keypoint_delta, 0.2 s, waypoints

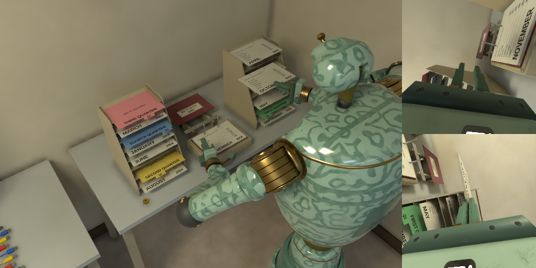R 270 957 1303, -83 1 56, -1 -100 0, 3. L -55 1084 1088, -27 4 96, 4 100 -3, 22. Base. Camera 2041, -4 69 73, 100 6 0

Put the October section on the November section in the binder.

R449501471500494500500503500 L453477483500494501501493500 B500500500
